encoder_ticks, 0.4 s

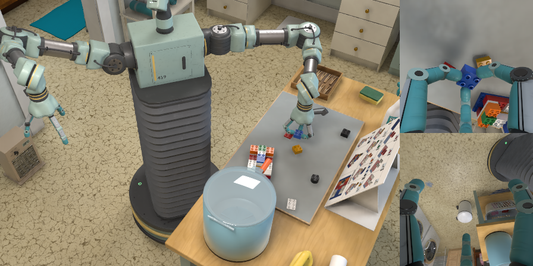R joints 7 114 8 109 -102 118 71, 320 -476 341, 0 0 -100, 0 100 0, 142, tips 0 -82 147, 71 41 147, -71 41 147. L joints 88 84 -100 112 -123 92 20, 367 468 75, 2 -1 -100, 95 30 1, 29, tips 0 26 133, 15 -8 131, -20 -13 133. Torso joints 405. Base. Camera 1474 -262 1426, -66 18 -73, 28 96 -1
2128,3345,2139,3286,887,3391,2853,142,0,-82,147,71,41,147,-71,41,147,3046,3000,905,3327,650,3098,2271,29,0,26,133,15,-8,131,-20,-13,133,405,0,0,2048

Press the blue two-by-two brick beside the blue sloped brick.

2129,3345,2138,3286,887,3392,2853,142,0,-82,147,71,41,147,-71,41,147,3096,2869,928,3426,642,3162,2570,14,0,19,130,10,-5,129,-13,-7,128,405,0,0,2048
